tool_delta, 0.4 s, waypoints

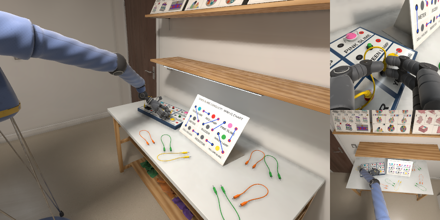R 43 632 1245, 80 56 -22, -26 -1 -97, 2, tips 0 -14 159, 15 10 159, -15 11 160. Base. Camera 691, 1 42 91, 100 -1 0

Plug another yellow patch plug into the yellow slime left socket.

R492500488499474497498t500506497i500497499m500496498 B500500500
